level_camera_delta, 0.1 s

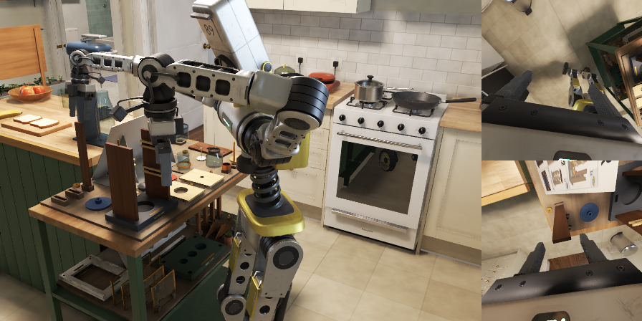R -596 484 1584, -9 98 -15, 86 0 -52, 68. L -160 379 861, 0 100 0, -26 0 97, 110. Base. Camera 804, 0 38 92, 100 -1 0

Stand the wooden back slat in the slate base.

R500505500 B500500500
